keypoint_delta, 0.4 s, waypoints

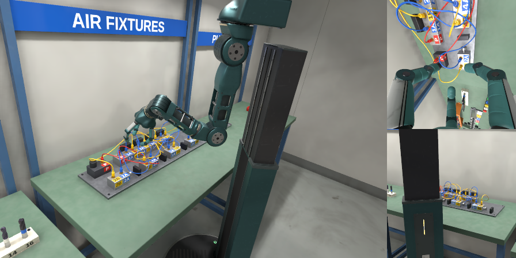R -201 503 947, -40 91 8, 26 20 -94, 60, tips 0 -38 153, 33 19 152, -33 19 152. Base. Camera 730, 5 41 91, 99 -12 0

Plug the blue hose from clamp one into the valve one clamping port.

R529520428480492494506503496t500500499i500500500m500500500 B500500500
